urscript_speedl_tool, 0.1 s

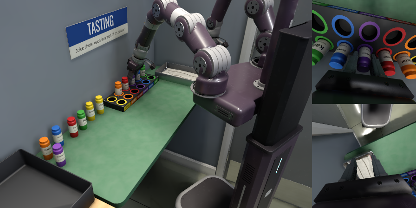R 296 557 1277, 0 100 0, -67 0 -74, 44. L -126 642 1258, -30 94 17, -47 0 -88, 37. Base. Camera 706, 1 54 84, 100 -2 0

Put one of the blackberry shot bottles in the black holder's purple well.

speedl(in_tool([0.000, 0.000, 0.000, 0.00, 0.00, 0.00]), a=5) # right
rq_move(135) # right
speedl(in_tool([0.000, 0.000, 0.000, 0.00, 0.00, 0.00]), a=5) # left
rq_move(163) # left
set_base([0.000, 0.000, 0.00])
